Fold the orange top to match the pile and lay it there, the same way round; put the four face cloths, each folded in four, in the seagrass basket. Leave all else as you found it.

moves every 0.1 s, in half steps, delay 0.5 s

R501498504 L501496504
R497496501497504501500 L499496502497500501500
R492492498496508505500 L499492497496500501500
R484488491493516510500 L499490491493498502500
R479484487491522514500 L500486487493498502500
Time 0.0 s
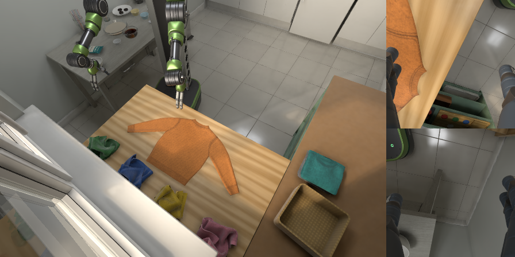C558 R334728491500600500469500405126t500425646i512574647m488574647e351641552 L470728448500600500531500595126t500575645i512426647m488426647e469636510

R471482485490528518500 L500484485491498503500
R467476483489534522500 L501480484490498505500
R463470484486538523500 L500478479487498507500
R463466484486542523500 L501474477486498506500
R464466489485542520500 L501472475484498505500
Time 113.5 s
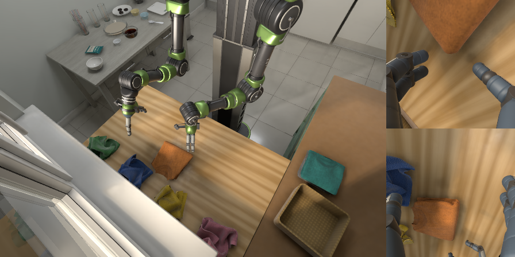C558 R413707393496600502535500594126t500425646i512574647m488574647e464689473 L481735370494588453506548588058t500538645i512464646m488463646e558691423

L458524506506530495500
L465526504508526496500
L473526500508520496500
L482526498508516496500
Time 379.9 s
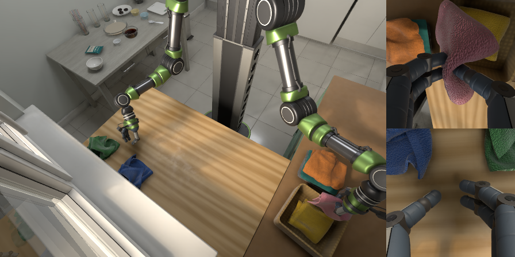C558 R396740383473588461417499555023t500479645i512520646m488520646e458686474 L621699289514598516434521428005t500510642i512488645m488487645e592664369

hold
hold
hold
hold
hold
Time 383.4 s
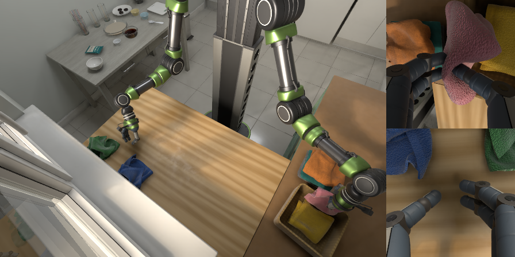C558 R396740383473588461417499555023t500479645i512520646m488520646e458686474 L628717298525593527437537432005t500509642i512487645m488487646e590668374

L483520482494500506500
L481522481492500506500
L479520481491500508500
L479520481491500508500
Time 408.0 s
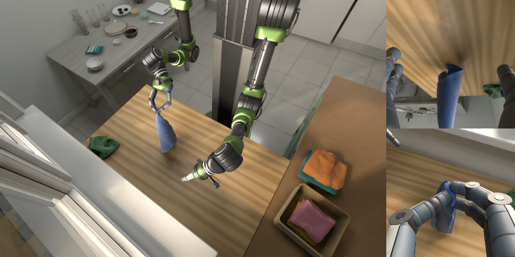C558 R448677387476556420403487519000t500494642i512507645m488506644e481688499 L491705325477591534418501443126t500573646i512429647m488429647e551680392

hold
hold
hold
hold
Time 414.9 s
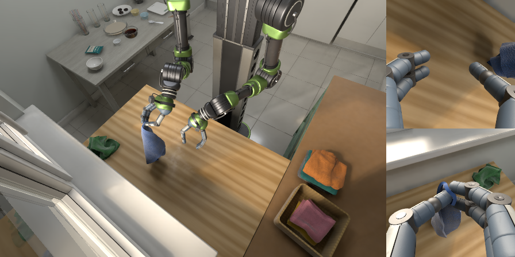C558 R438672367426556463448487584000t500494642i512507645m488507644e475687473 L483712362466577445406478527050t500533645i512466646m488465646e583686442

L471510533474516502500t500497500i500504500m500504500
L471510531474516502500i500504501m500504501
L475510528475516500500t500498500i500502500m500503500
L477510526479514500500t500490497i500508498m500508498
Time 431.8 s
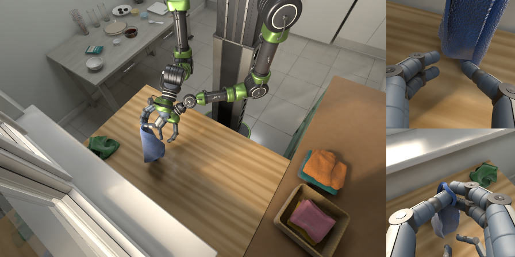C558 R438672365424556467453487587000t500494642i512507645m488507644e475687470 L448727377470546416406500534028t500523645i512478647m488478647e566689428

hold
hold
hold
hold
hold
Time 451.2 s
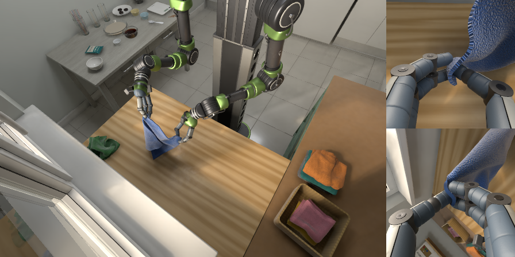C558 R434681383506574433514566574000t500494642i512506644m488507644e479689495 L468722372453559435422506562000t500507642i512494644m488496644e585687437

R501504523502498488500 L527458494496516499500
R501504523502500488500 L525458493498516499500
R501504523501500490500 L522460496499514497500
R504504522501500490500 L518460495499514497500
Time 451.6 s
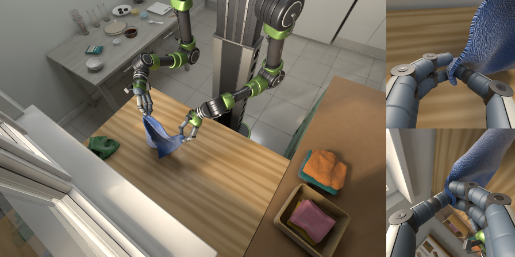C558 R434682387511574433518564574000t500494642i512506644m488507644e480689497 L473717370448559439428507569000t500507642i512494644m488496644e586686441

R504502522501498490500 L515458498499512497500
R504502520501498490500 L513458498498512499500
R504504522501498490500 L513456500498510499500
R504504520501500490500 L513456500498510499500
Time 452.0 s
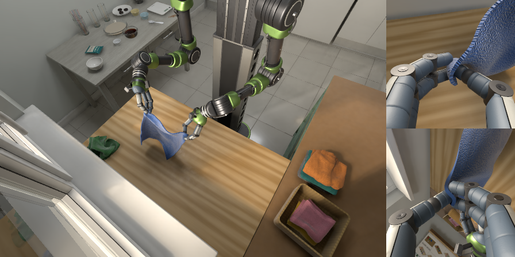C558 R434682390516573434522563575000t500494642i512506644m488507644e482689497 L478710369443559443435509575000t500507642i512494644m488496644e586686445

R504504520501500490500 L510456501499510497500
R504504520501500490500 L510454503499510497500
R504504520501498490500 L510456503499508497500
R504504520501498490500 L510456503498508499500
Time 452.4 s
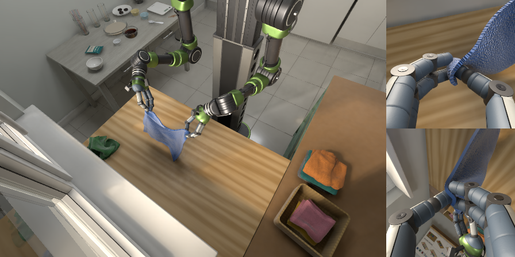C558 R434683394521573435525561575000t500494642i512506644m488507644e483688498 L480703369439559447440510580000t500507642i512494644m488496644e584686445

R505502518501500490500 L508460502500508500500
R505502516500500492500 L506464502500508500500
R504502514500500492500 L505468504500506500500
R503502511 L503472503498506499500
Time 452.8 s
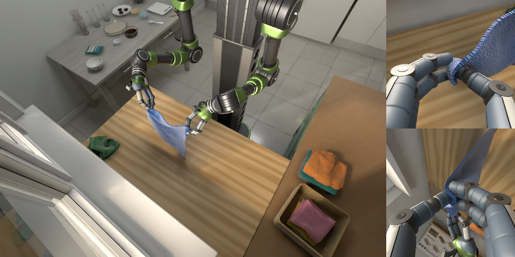C558 R435684397525572435528559576000t500494642i512506644m488507644e485688499 L482696369437559450445512583000t500507642i512494644m488496644e581686445

R503502509502498494500 L503476503
R503500509 L501480503
R502500507 L501486503500502500500
hold
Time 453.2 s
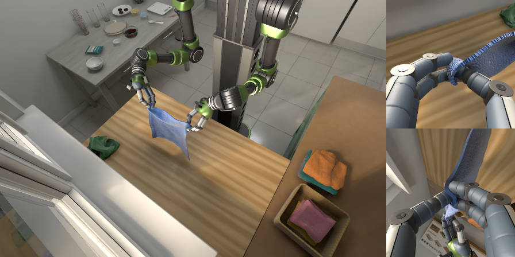C558 R435685400529570435531557576000t500494642i512506644m488507644e486688499 L483689369435559453449512585000t500507642i512494644m488496644e579687443

hold
hold
hold
hold
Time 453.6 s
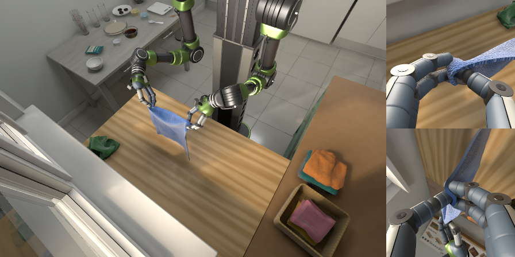C558 R436685401532570436532555577000t500494642i512506644m488507644e487688499 L483686369434559454451513586000t500507642i512494644m488496644e577687441

hold
hold
hold
hold
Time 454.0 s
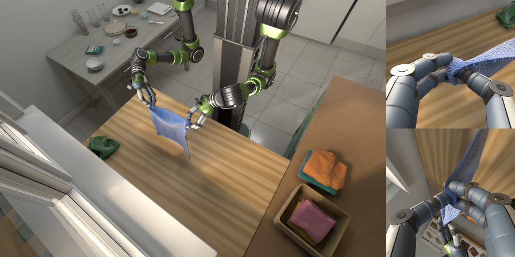C558 R436685401532570436532555577000t500494642i512506644m488507644e487688499 L483685370434559454451513586000t500507642i512494644m488496644e577688441

hold
hold
hold
hold
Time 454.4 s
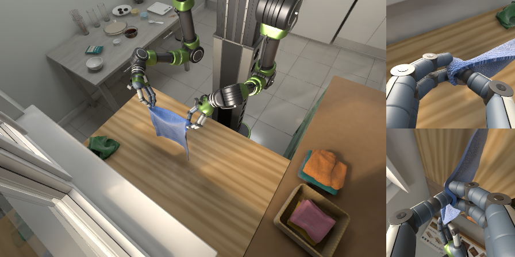C558 R436685401532570436532555577000t500494642i512506644m488507644e487688499 L483685370434559454451513586000t500507642i512494644m488496644e577688441

hold
hold
hold
hold
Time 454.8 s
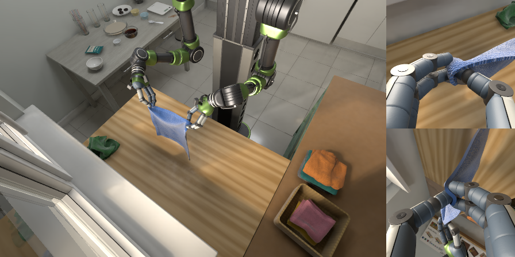C558 R436685401532570436532555577000t500494642i512506644m488507644e487688499 L483685370434559454451513586000t500507642i512494644m488496644e577688441

hold
hold
hold
hold
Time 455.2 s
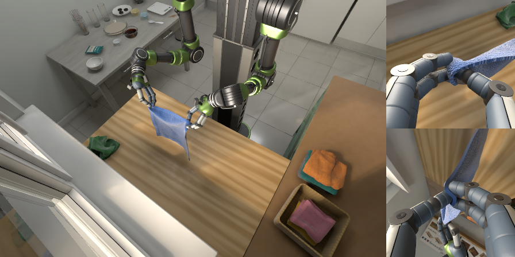C558 R436685401532570436532555577000t500494642i512506644m488507644e487688499 L483685370434559454451513586000t500507642i512494644m488496644e577688441

hold
hold
R501502503 L504504501
R503508505 L506508502
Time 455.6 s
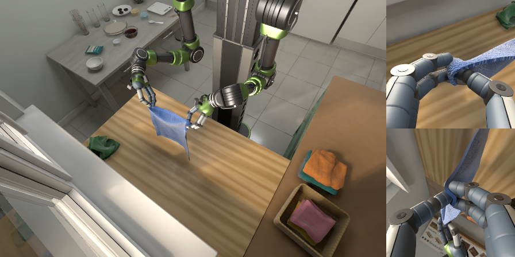C558 R436685401532570436532555577000t500494642i512506644m488507644e487688499 L483685370434559454451513586000t500507642i512494644m488496644e577688441

R502514507502500501500 L506514502
R502516507503500503500 L505518504
R502518507 L506522502
R500518506503498503500 L506524502
R497520501 L506524502
R493518496501500503500 L504524501
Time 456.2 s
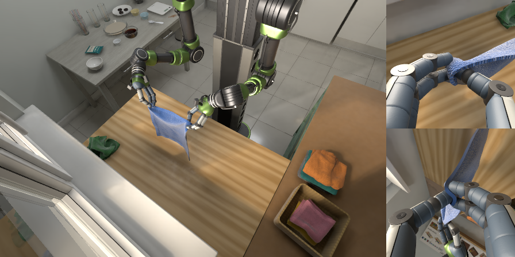C558 R436686401532570436532555577000t500494642i512506644m488507644e487688500 L483686369434559454451513586000t500507642i512494644m488496644e577688441

R489518488 L499522496
R486516483 L493518487503500499500
R482514478 L487516481
R481512473 L484514476503502499500
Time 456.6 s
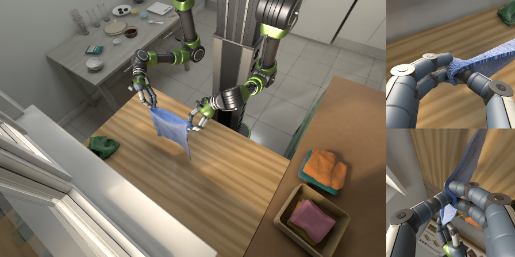C558 R436689402531572438531554578000t500494642i512506644m488507644e488688500 L484690370434559454451513586000t500507642i512494644m488496644e578687443

R480512471 L482514471501502498500
R482512471 L480512469501502498500
R483514474 L480514469
R484514476 L482514471503502499500
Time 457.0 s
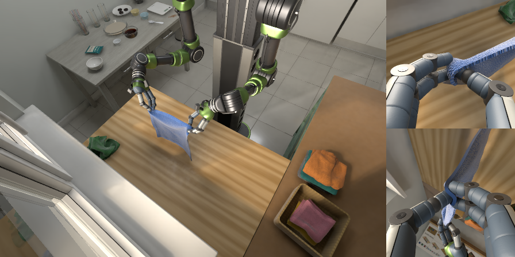C558 R434692400531572438530554578000t500494642i512506644m488507644e487688500 L483694368434560454451512587000t500507642i512494644m488496644e578687444

R484516478 L485514474503502499500
R483514480 L486516477503502497500
R485516481 L486516479503502497500
R485516481 L484518478503502497500
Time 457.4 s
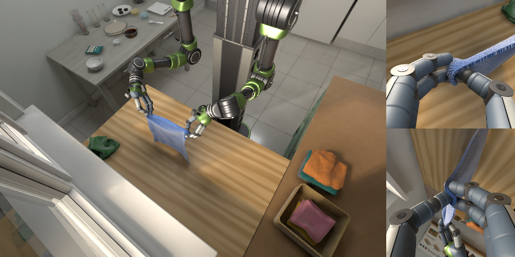C558 R430695395531572438531554578000t500494642i512506644m488507644e483689497 L480696364434561456452512587000t500507642i512494644m488496644e575688439

R486518479 L484516478
R486518479 L486518479503502499500
R486518479 L486518479503502499500
R487518481 L486518479503502497500
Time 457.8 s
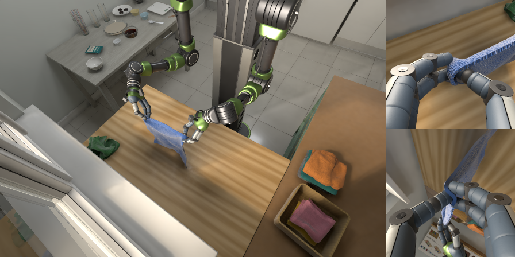C558 R427697391531572438530554578000t500494642i512506644m488507644e479689494 L477699359434562457453511588000t500507642i512494644m488496644e571689434

R487518481 L486518479503502497500
R487518481 L486518479503502497500
R486518479 L486520479503504497500
R486518479 L486518479
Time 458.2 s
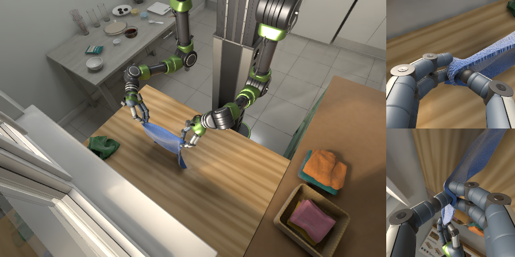C558 R425701387531572438530554578000t500494642i512506644m488507644e477689492 L474702355435564459455510588000t500507642i512494644m488496644e568689430

R485520481 L486518479503502499500
R487518481 L486518479503502497500
R487518481 L486518479503502497500
R487518481 L486518479503502497500
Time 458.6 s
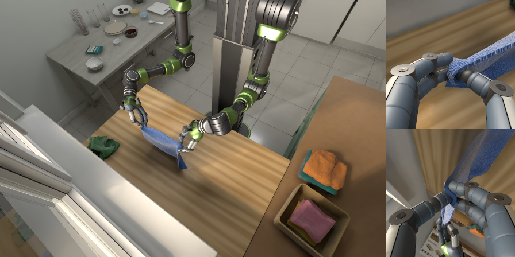C558 R422704384531572438530554578000t500494642i512506644m488507644e474689489 L471705351435566461456509589000t500507642i512494644m488496644e565689426

R485518481 L488520479503502497500
R485518481 L488520479505504497500
R488520479 L488520479505504497500
R487520481 L486520479
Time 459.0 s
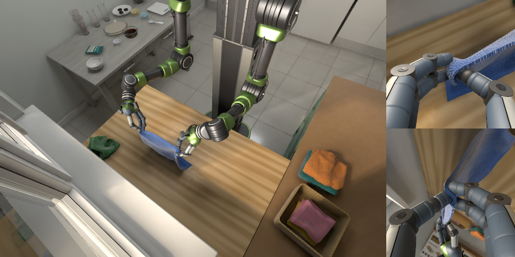C558 R420707380531572438530554578000t500494642i512506644m488507644e471689487 L469709348436567463457509590000t500507642i512494644m488496644e562689422

R487520481 L486520479503502497500
R487518481 L488520479503502497500
R487520481 L488520479504502495500
R487520481 L488520479505502497500
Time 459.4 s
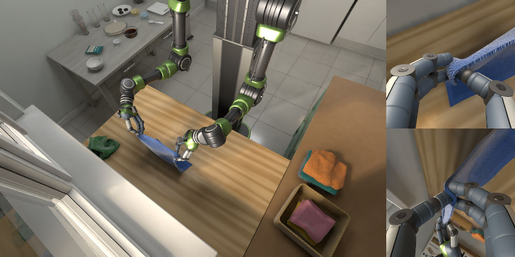C558 R417710377531572438530554578000t500494642i512506644m488507644e469688484 L466712344436569466459507591000t500507642i512494644m488496644e559688417

R486518483 L487518481503502497500
R488516484 L488516484503502497500
R490514486 L490514486503502497500
R493512489 L493512487
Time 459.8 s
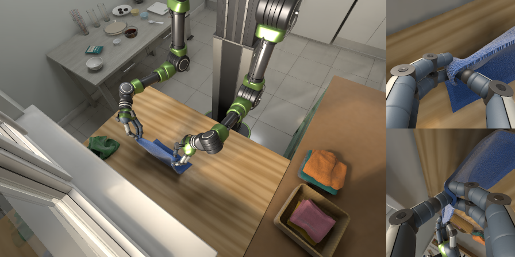C558 R415714373531572438530554578000t500494642i512506644m488507644e466688482 L464716340437571468461506592000t500507642i512494644m488496644e556687413

R494510492 L495510490503502499500t500485493
R496508492 L496508492
Lm500511495
L499502497t500485492
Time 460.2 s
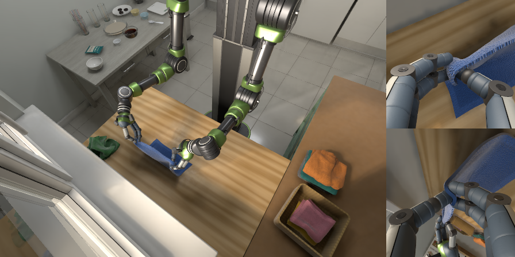C558 R412717370531572438531554578000t500494642i512506644m488507644e463687479 L461719337438573471462505592000t500507642i512494644m488496644e553686408

L500498500i500513494
hold
hold
hold
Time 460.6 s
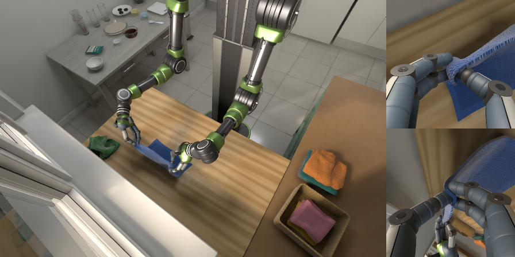C558 R411719368531572438530554578000t500494642i512506644m488507644e462687477 L460722335438574472463504593000t500507642i512494645m488496644e551685405

hold
R505500506 L505500504
R508502509501500503500 L506502506498502499500
R513504512 L512504510496502501500
R515504513503500505500 L513506511496502501500
R518506516502500507500 L517508514494502500500
R519508519504500508500 L517508514494504500500
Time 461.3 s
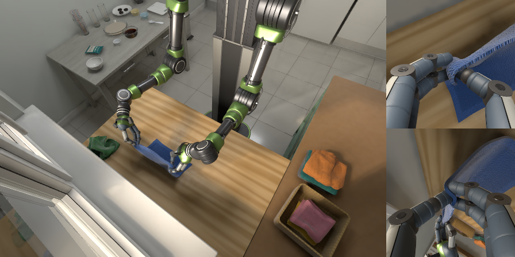C558 R411719368531572438530554578000t500494642i512506644m488507644e461687477 L460722335438574472463504593000t500507642i512494645m488496644e550685405

R523510522503500509500 L518512516492504500500
R524512522503500509500 L519514519492504500500
R524516522503500509500 L519516519492504500500
R523516522503500509500 L518516516492504500500
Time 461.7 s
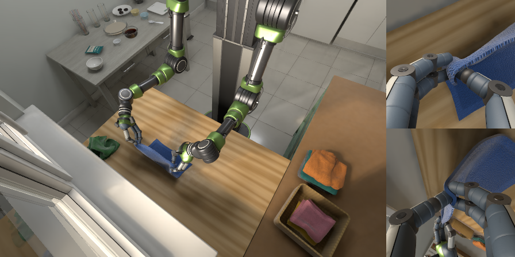C558 R413720370529573439530554579000t500494642i512506644m488507644e463687478 L461723336438573472464505593000t500507642i512494645m488496644e552685407

R523518522503500509500 L518520516494504500500
R521520521503500509500 L517520514494502500500
R521524519 L517522514494502500500
R521524519502500507500 L517524514494502500500
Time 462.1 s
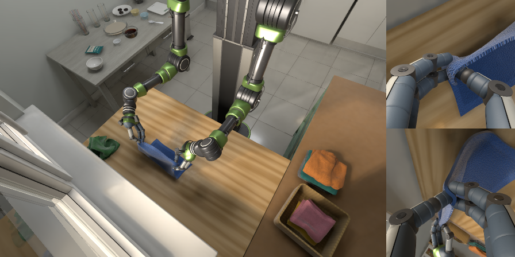C558 R416722373525576440527554580000t500494642i512506644m488507644e467688482 L464725339438572470466510593000t500507642i512494645m488496644e554686410

R521526519502500507500 L515526513494502500500
R519528519502500507500 L515526513494502500500
R517530518502500507500 L513528512
R516530516502500507500 L513526512494504498500
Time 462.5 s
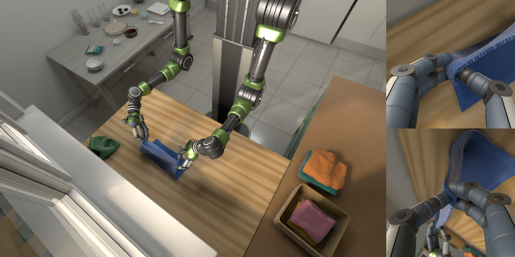C558 R419726376521578442524554581000t500494642i512506644m488507644e471689486 L467728341437571468467513594000t500507642i512494645m488496644e556687413

R516530516504500508500 L511528512
R516530516504500508500 L511528512494502500500
R514530517 L509528511496502501500
R512530516503500505500 L509526511496502501500
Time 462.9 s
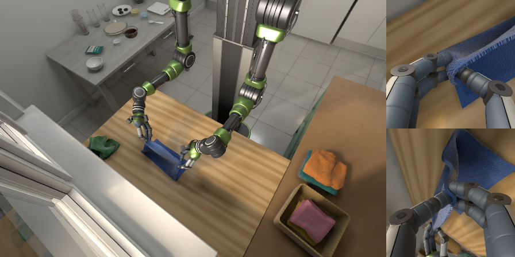C558 R423730379518580443522554582000t500494642i512506644m488507644e474689489 L469733343437570466468517593000t500507642i512494645m488496644e559688416

R510530514501500504500 L508526509
R510532514501500504500 L507528511496502499500
R508532513501500504500 L507528511
R508532513503500505500 L505528510496502501500
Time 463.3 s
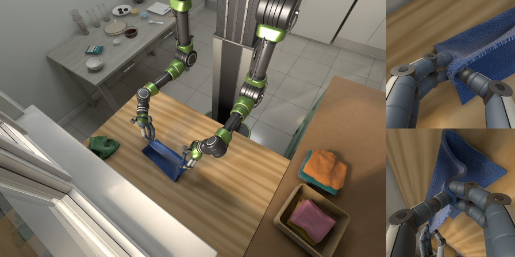C558 R425736382515582444520553583000t500494642i512506644m488506644e477689492 L471737344437569465470519593000t500507642i512494645m488496644e560688418

R509530511 L506526508
R507528511501500504500 L506524508
R508524509501500504500 L505520506498500499500
R506520508 L503518505498500499500
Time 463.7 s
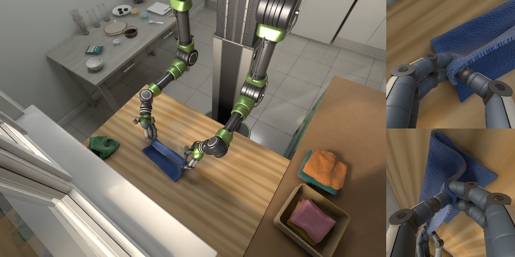C558 R427741384513582445518553583000t500494642i512506644m488506644e478689494 L472742346436568465471521593000t500507642i512494645m488496644e561688420

R505518506 L503514505
R503514505 L501510503
R501508503 L501506503
hold
